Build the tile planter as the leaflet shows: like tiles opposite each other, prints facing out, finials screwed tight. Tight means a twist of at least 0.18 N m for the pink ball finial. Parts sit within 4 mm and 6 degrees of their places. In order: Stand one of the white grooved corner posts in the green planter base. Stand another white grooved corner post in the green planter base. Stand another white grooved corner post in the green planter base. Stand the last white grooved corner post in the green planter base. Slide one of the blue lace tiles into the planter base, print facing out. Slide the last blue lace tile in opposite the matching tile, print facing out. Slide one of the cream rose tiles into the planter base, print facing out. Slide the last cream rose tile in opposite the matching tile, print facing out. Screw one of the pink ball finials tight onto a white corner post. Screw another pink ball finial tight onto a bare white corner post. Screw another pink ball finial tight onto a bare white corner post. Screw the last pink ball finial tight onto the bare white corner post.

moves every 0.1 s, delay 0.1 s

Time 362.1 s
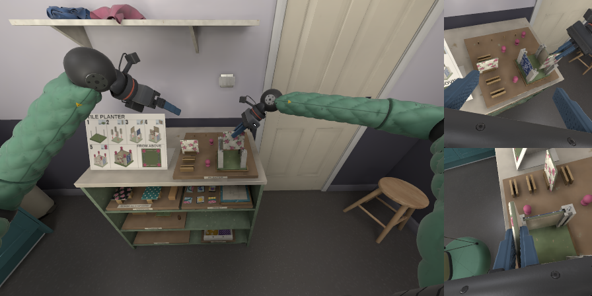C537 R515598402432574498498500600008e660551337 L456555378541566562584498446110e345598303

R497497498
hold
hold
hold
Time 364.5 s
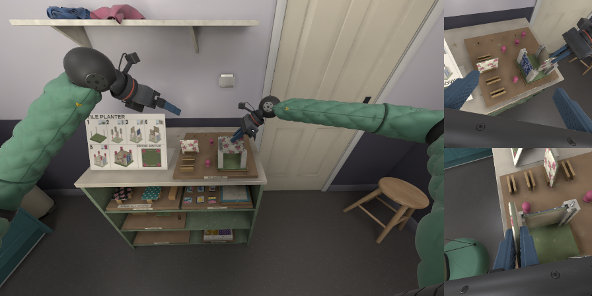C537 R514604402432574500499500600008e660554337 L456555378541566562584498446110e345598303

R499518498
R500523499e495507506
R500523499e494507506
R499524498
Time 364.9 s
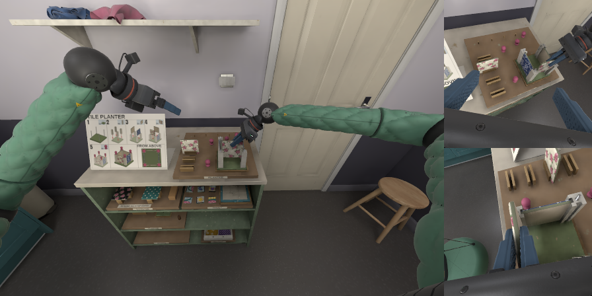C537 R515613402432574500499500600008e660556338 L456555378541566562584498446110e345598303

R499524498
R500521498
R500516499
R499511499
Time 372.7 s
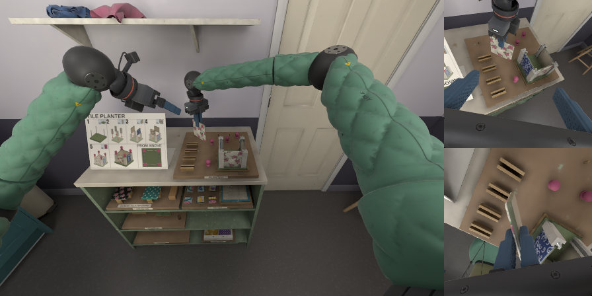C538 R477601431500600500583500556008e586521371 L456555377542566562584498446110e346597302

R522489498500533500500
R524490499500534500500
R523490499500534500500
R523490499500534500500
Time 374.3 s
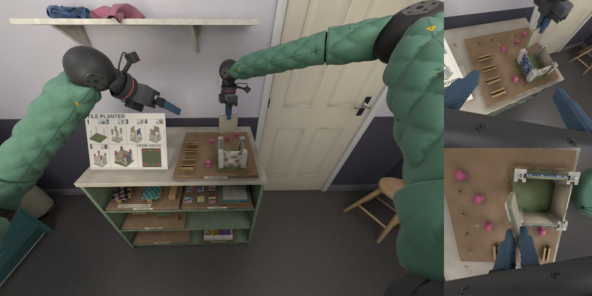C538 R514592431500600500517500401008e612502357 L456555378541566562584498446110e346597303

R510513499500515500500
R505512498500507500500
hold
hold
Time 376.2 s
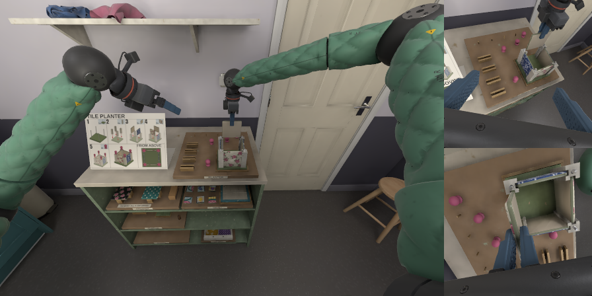C538 R516600431500600500502500400008e613504357 L456555378541566562584498446110e346597303

R500503498
R500503499
R500503499
R501503499
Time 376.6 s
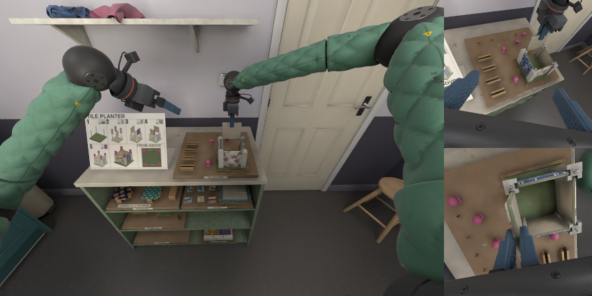C538 R516603431500600500502500400008e613505358 L456555378541566562584498446110e346597303

R501502499
hold
R500498498
hold
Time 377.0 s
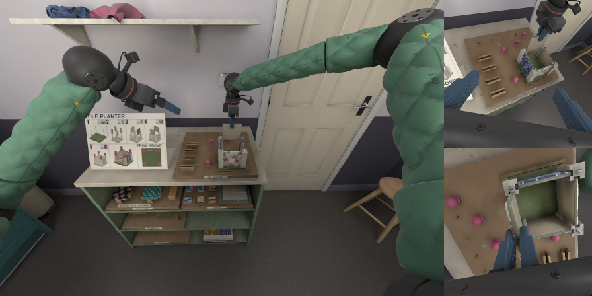C538 R516604430500600500502500400008e613505358 L456555378541566562584498446110e346597303

hold
R500506499
R500514499
R501521499
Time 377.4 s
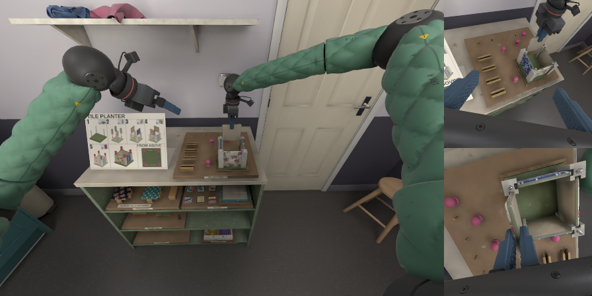C537 R516607430500600500501500400008e612507359 L456555378541566562584498446110e346597303

R501523499
R500525499e493524512
R500525498e498531512
R501522498e497528511
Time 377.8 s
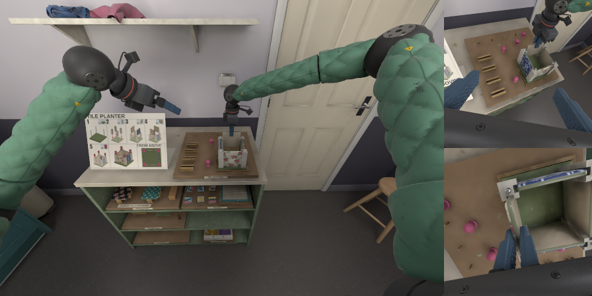C538 R516619430500600500502500400008e613515362 L456555378541566562584498446110e346597303

R501519499
R500512499
R500508498
R500503499
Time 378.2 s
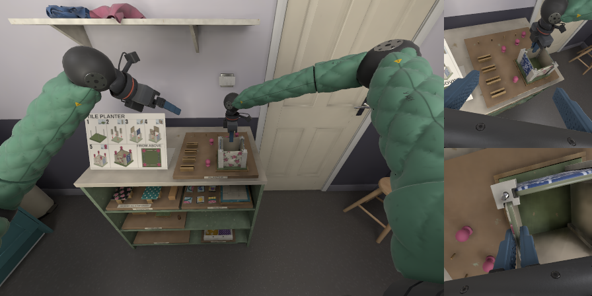C538 R516626430500600500501500400008e612519363 L456555377541566562584498446110e346597302

hold
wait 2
R500499499500500500536
hold
hold
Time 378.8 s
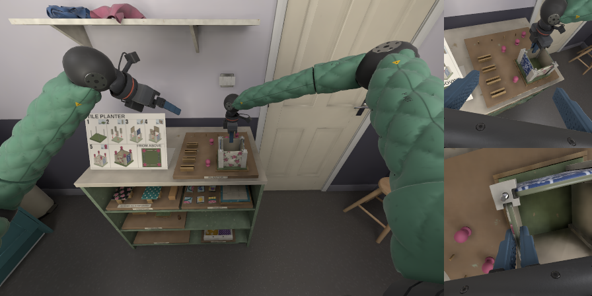C538 R516626431500600499502499400009e612520364 L456555378541566562584498446110e346597303

hold
hold
hold
R501493499
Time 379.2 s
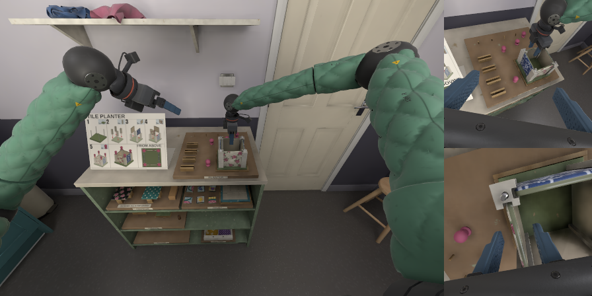C538 R516627430500600500502500400044e612520364 L456555378541566562584498446110e346597303

R501485499
R501474500500498500500
R501462502500495500500
R502461507500487500500
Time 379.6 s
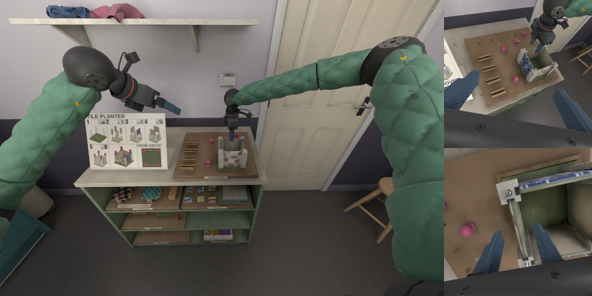C538 R517614432500600500508500400044e614516362 L456555378541566562584498446110e346597303

R504469514500476500500
R506482519500470500500e492508506
R506492521500468500500e490512508
R506498521501468499500e489517510
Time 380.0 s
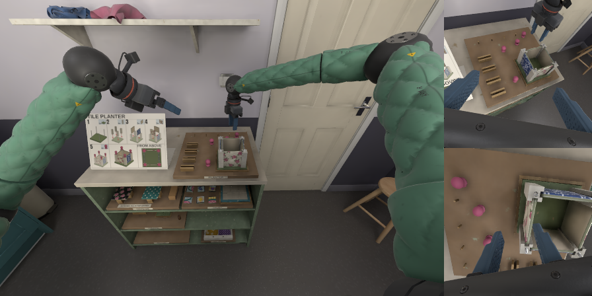C538 R519608440500600499551499414044e614516362 L456555378541566562584498446110e346597303

R506500521501467500500e489518510
R506502520500467500500e488518510
R507506519500468500500e487520511
R506509520501467500500e486521511
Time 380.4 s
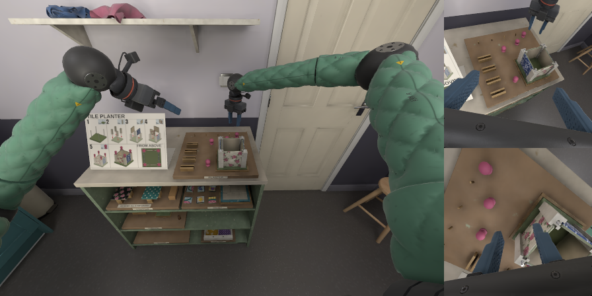C538 R521609449500600499583500444044e612522364 L456555378541566562584498446110e346597302

R506512520501468500500
R506514520500468500500
R507516520500468500500
R507518520501468500500
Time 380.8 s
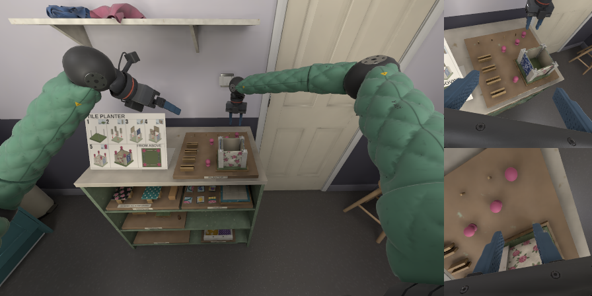C538 R524616458500600499599500490044e609530367 L456555378541566562584498446110e346597302

R506518520501468500500
R505519520500467500500
R506521519500467500500
R506521519501469500500e477525510
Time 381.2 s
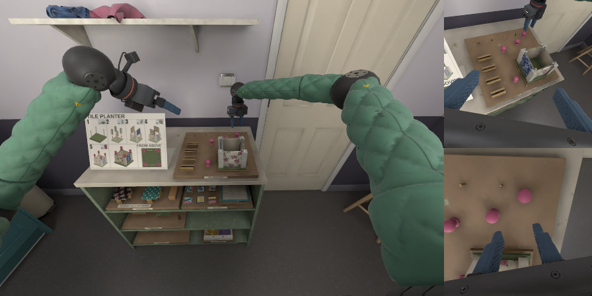C538 R527626468500600499592500539044e604540371 L456555377541566562584498446110e346597302

R506520518501471500500e475523510
R505517514501476500500
R504512510501483500500
R502506505500490500500
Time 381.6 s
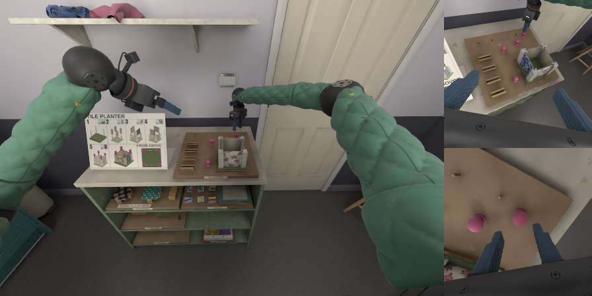C538 R529634474500600500572500569044e600546372 L456555377541566562584498446110e346597302

R500500501500496500500
hold
hold
hold
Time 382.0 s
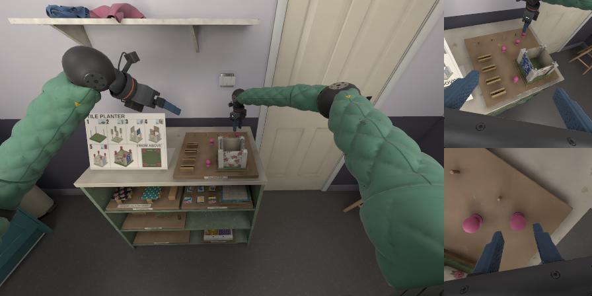C538 R529634475500600500569500572044e599546373 L456555377541566562584498446110e346597302

R501506499
R501514498
R501519498
R501520499
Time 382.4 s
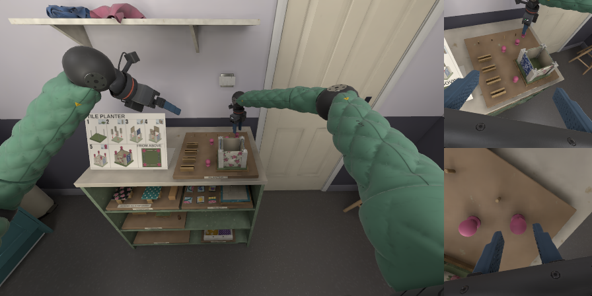C538 R529640475500600500570500572044e598549373 L456555377541566562584498446110e346597302

R501517499
R501511498
R500505498
hold
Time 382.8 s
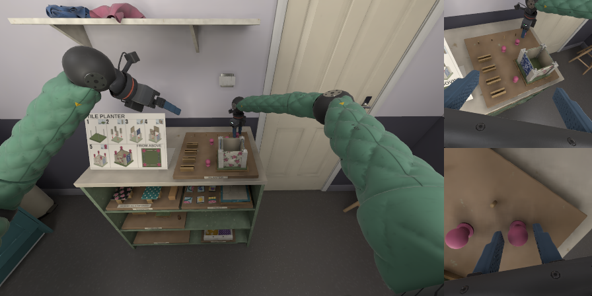C538 R529646475500600500570500572044e598553373 L456555377541566562584498446110e346597302

hold
hold
R501498499500500500460
R501498499500500500460
R500498499500500500460
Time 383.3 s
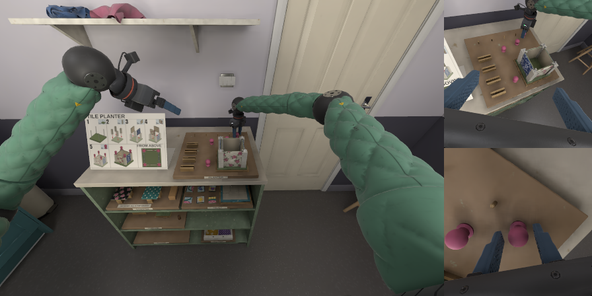C538 R529646475500600500570500572026e598553373 L456555377541566562584498446110e346597302

R500498499500500500474
R500497498
R500490498
R501481497501498500500
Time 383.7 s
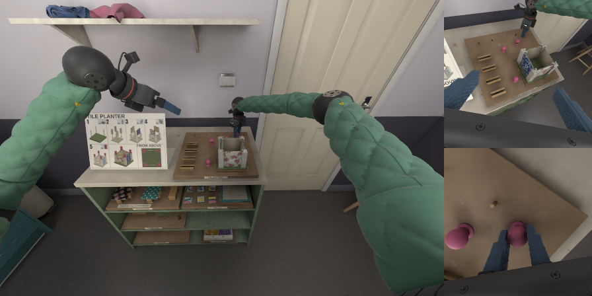C538 R529645475500600500570500572026e598552373 L456555377541566562584498446110e346597302

R501472492500489500500
R501467486500480500500
R501469482500474500500
R501473480499471500500e507491496
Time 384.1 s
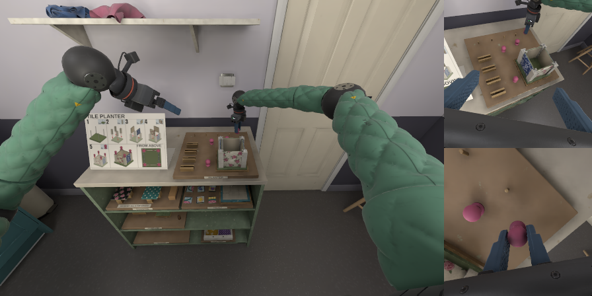C538 R529632470500600501548499588026e605545371 L456555377541566562584498446110e346597302

R501476479499470500500e506492497
R501476479499468500500
R501475479500468500500
R501475478500469500500
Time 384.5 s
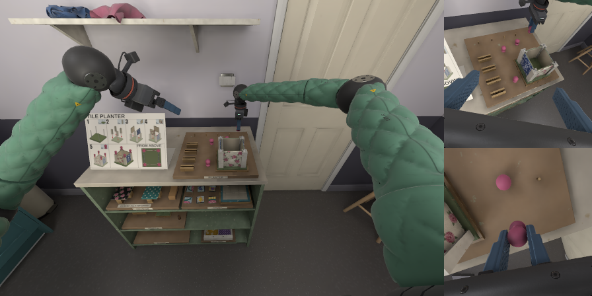C538 R530622461500600500502500600026e613539367 L456555377541566562584498446110e346597302

R501476478499469500500
R501478479499469500500
R500481479499469500500e505497497
R501482479500469500500e505496497
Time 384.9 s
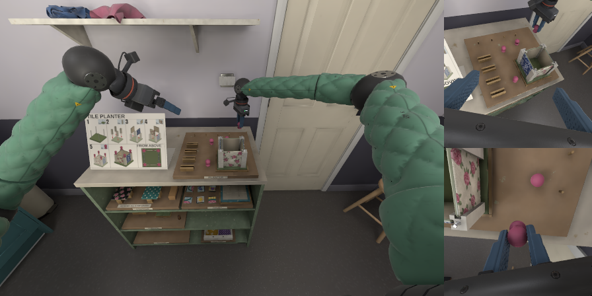C538 R530613452500600500455500589026e620536364 L456555378541566562584498446110e346597302

R501483479500469500500e505497497
R501487479499470500500e504500498
R500490479499469500500
R500493478500468500500
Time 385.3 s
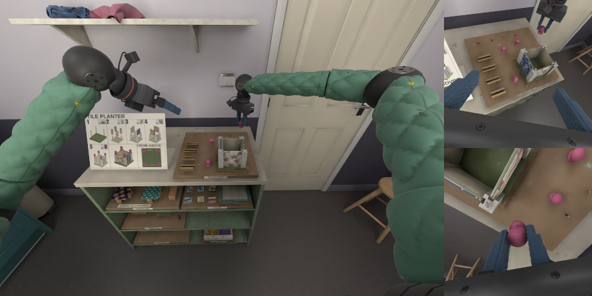C538 R530607442500600500415500553026e626533361 L456555378541566562584498446110e346597303

R501497479500469500500
R501500480500470500500
R501504480500471500500e502506500
R501507482499474500500e502507500
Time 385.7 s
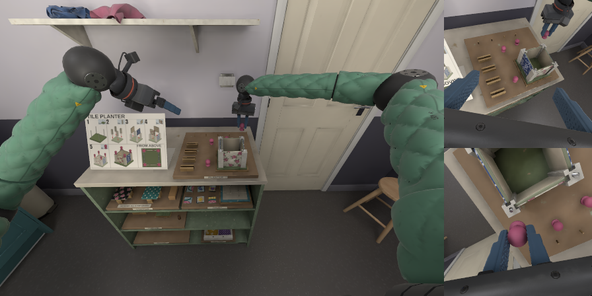C538 R531608435500600500401500515026e631535358 L456555378541566562584498446110e346597303

R500506486499481500500e499508502
R500505491500488500500e497506503
R500503495500493500500
hold
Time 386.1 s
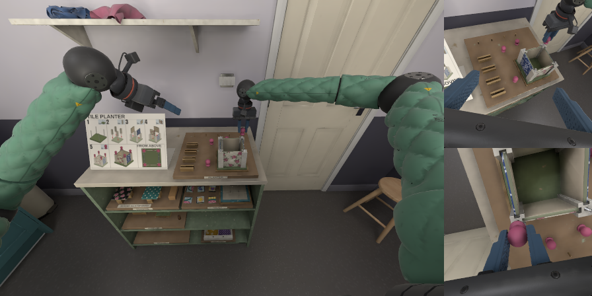C538 R531612431500600500400500494026e633536357 L456555378541566562584498446110e346598303

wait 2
R499499499
R499502499
R499504499
R499504499
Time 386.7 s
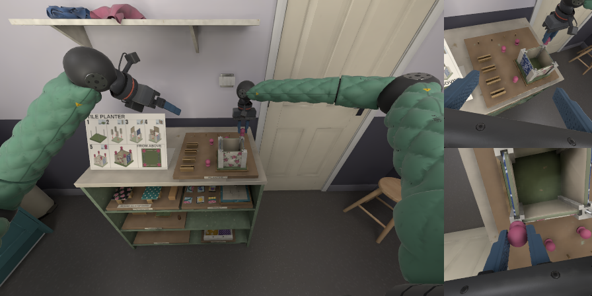C538 R531613431500600500400500494026e633537357 L456555378541566562584498446110e346598303

R500503499
R500503499
R500504498
R499504498
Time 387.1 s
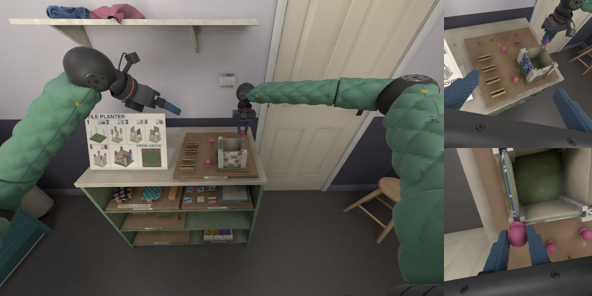C538 R531615431500600500400500494026e632538358 L456555378541566562584498446110e346598303

R500502499
R500500499
hold
hold
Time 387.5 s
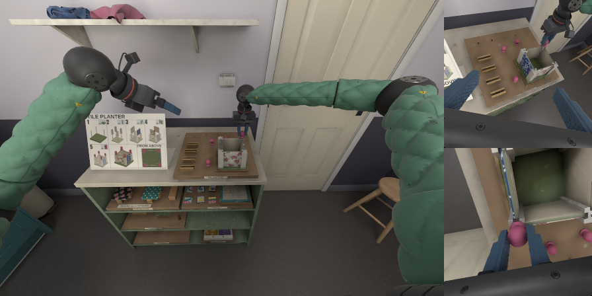C537 R531616431500600500400500494026e632539358 L456555378541566562584498446110e346598303

R500500499500522500500
R500500499500545500500e493500504
R500500499500552500500
R499500499500553500500
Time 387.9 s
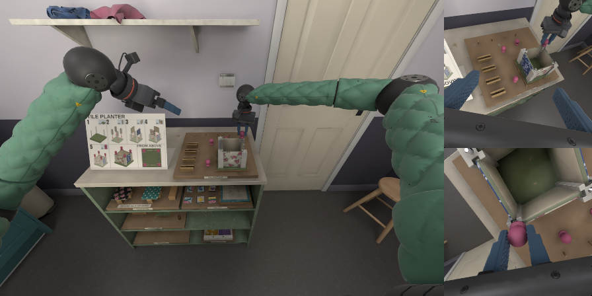C537 R531616431500600499416500554026e632537358 L456555378541566562584498446110e346598303

R499500499501553500500e491497505
R499500499501554500500
R499500499500554500500
R499500499500553500500e491499505
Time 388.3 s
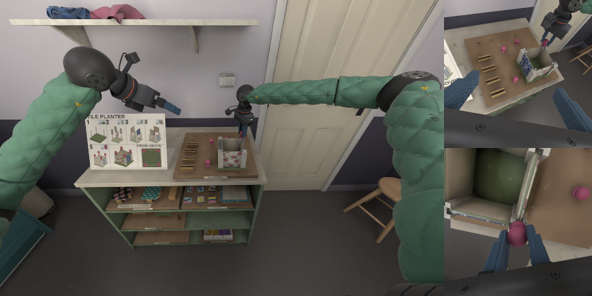C537 R531616431500600500471500596026e632536358 L456555378541566562584498446110e346598303

R499500500500553500500
R499500500500553500500
R499500499500554499500e491498505
R499500499500553499500
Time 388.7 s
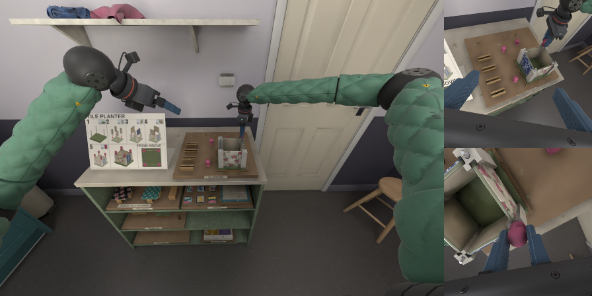C537 R531616431500600500549500587026e631533358 L456555378541566562584498446110e346597303

R499499499500553500500e491498505
R499499500501553500500
R499499500501553500500e490496505
R499499500501554500500
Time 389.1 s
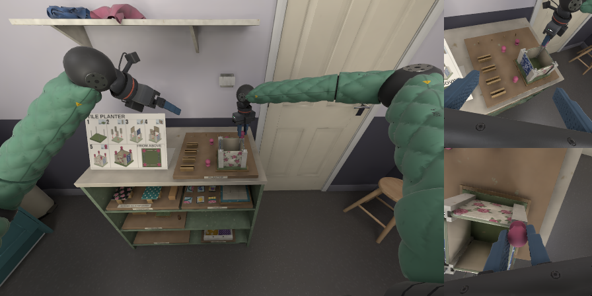C537 R531616431500600500597500525026e630530358 L456555378541566562584498446110e346598303

R500499500500553499500
R500499500500554500500e490496505
R500499500500554499500
R500499500500553499500
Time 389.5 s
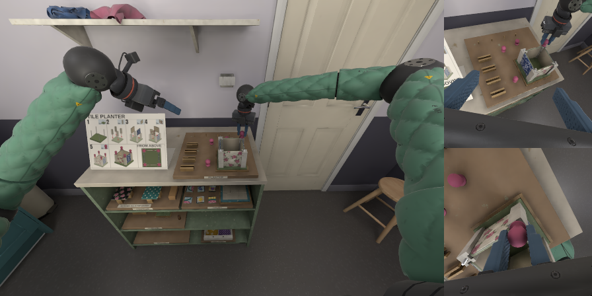C537 R531616431500600499585500448026e629527358 L456555378541566562584498446110e346598303

R500499500501553499500e491496504
R500499499501554499500
R501499499500553500500e490495504
R501499499500550500500
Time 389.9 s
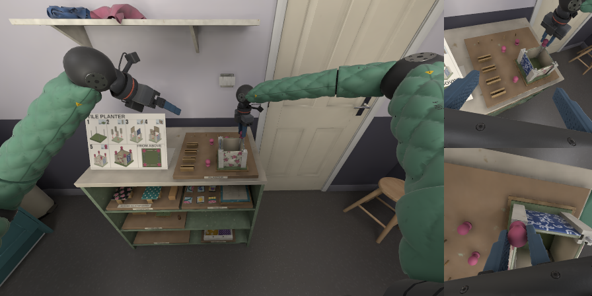C537 R531616431500600500521500402026e628524357 L456555378541566562584498446110e346597303

R501499499500531499500
hold
hold
R501499499500500500500
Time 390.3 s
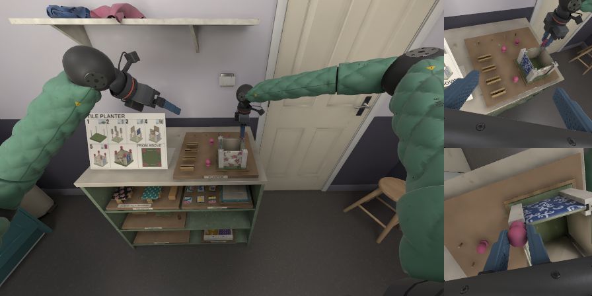C538 R531616431500600500494500400026e627522357 L456555378541566562584498446110e346597303

R501499499500500500510
hold
hold
hold
R499498498500499500500
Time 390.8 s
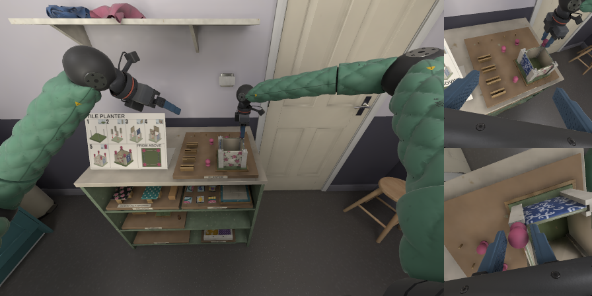C538 R531616431500600500494500400036e627523357 L456555378541566562584498446110e346597303

R499498498501492500500
R499498499501483500500
R500498499500468500500
R500498499500454500500e495510506
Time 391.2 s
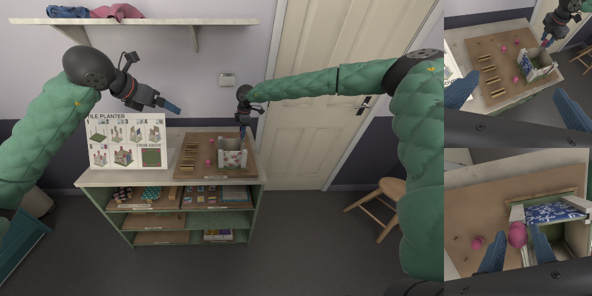C538 R531616431500600500521500402036e628524357 L456555378541566562584498446110e346597303

R500499499500448500500
R499499498500449500500
R500499498500448500500e496512505
R500498499500448500500
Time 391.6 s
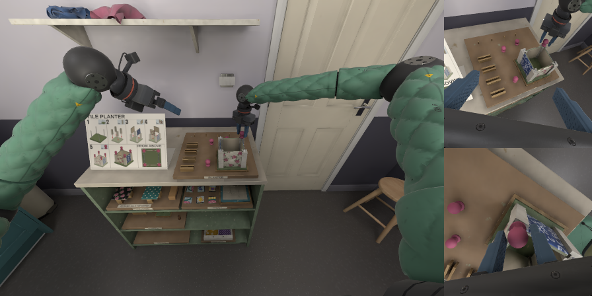C538 R530616431500600500585500447036e629528357 L456555378541566562584498446110e346597303

R500499499500448500500e494511506
R500499499500448500500
R500498499500448500500e495509505
R500498498500447500500
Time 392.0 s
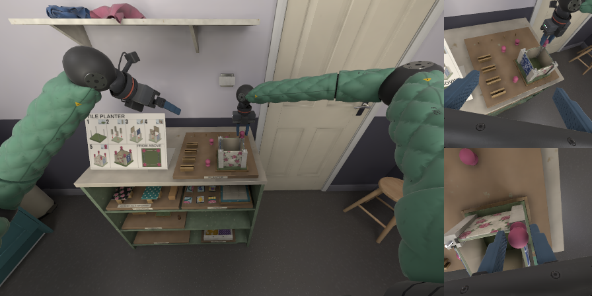C538 R531616431500600500594500533036e630531357 L456555378541566562584498446110e346598303

R499498498500447500500
R499499499500449500500e494509505
R500498499500449500500
R500498499500448500500e494507505
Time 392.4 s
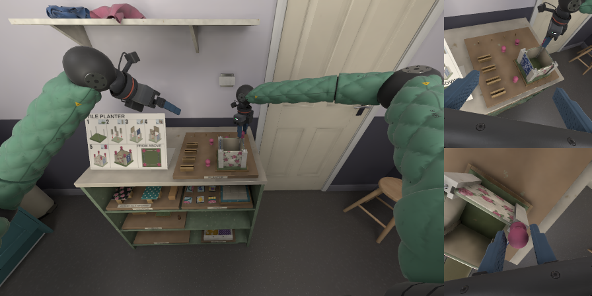C538 R531616431500600500552500586036e631533358 L456555378541566562584498446110e346597303

R500498498500447500500
R499499498500448500500
R500499499500449500500e494509505
R500498500500447500500
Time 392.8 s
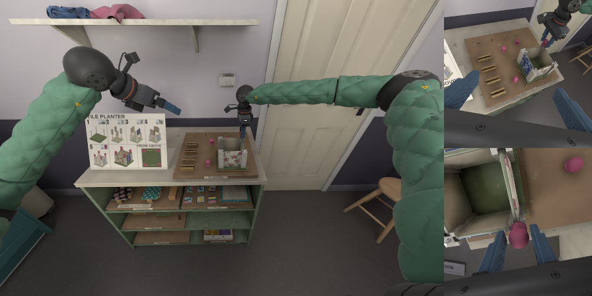C538 R531616431500600500464500593036e632535358 L456555378541566562584498446110e346597303

R499498499500448500500
R499499498500449500500e494508505
R500499498500448500500
R500498499500449500500e493505505
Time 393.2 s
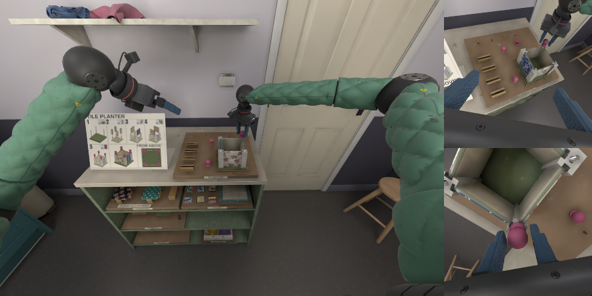C538 R530616431500600500413500549036e632538358 L456555378541566562584498446110e346597303

R500498499500448500500
R500498499500451500500
R500499499500470500500
hold
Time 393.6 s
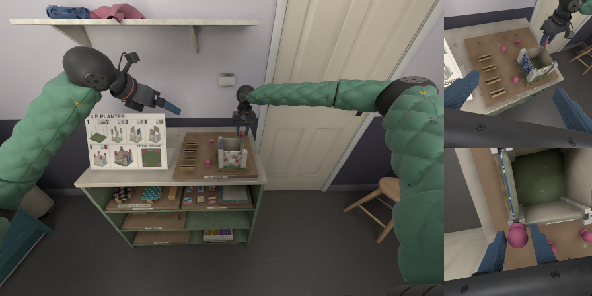C538 R531616431500600500401500485036e633539358 L456555378541566562584498446110e346597303

hold
hold
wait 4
R499498498500500500464
hold
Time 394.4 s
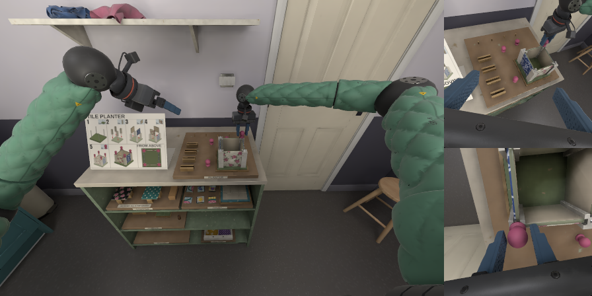C538 R530616431500600500401500485036e633539358 L456555378541566562584498446110e346597303

hold
hold
R499498499500512500500
R499498499500534500500e491498505
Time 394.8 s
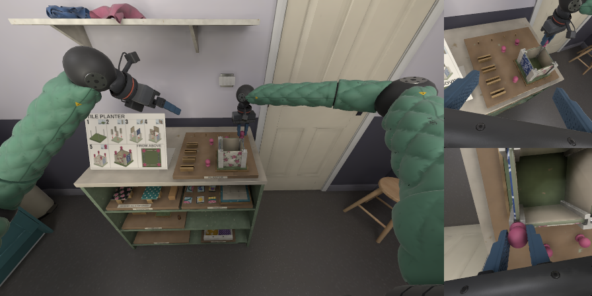C538 R530616431500600500401500487026e632539358 L456555378541566562584498446110e346597303

R499498499500549500500
R499498499500553500500
R499498499500553500500e491498505
R500498499500554500500
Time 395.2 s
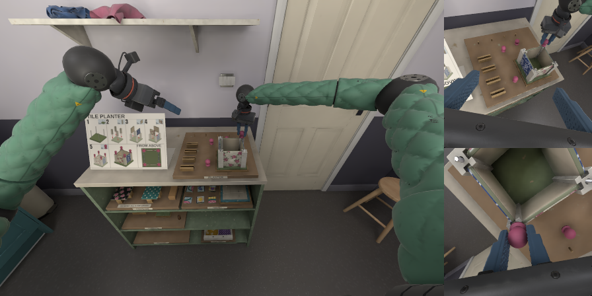C538 R530616431500600500417500556026e632537358 L456555378541566562584498446110e346597303

R499498499500554500500
R499498499500553500500e491498505
R499498499500553500500
R499498499500553500500
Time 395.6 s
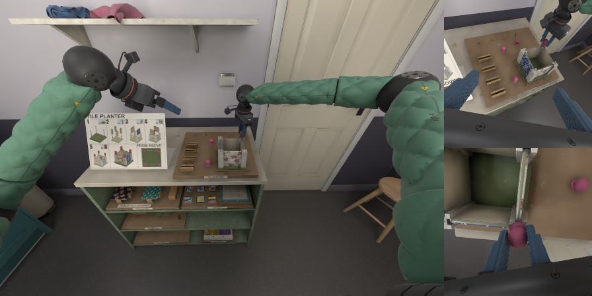C538 R530616431500600500484500599026e631535358 L456555378541566562584498446110e346597303

R499498499500554500500e491497505
R499498499500554500500
R499498499500554500500
R499498499500553500500e490497505
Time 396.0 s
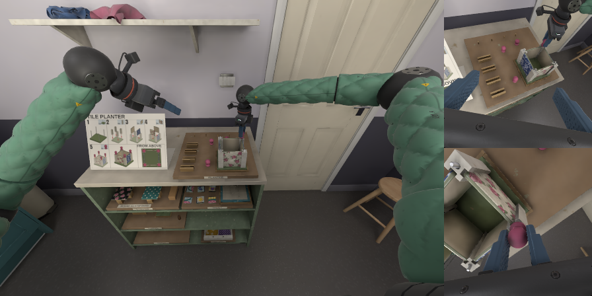C537 R530617431500600500562500579026e631533358 L456555378541566562584498446110e346598303

R499498499500553500500
R499498499500554500500
R499498499500555500500e490496505
R499498499500553500500
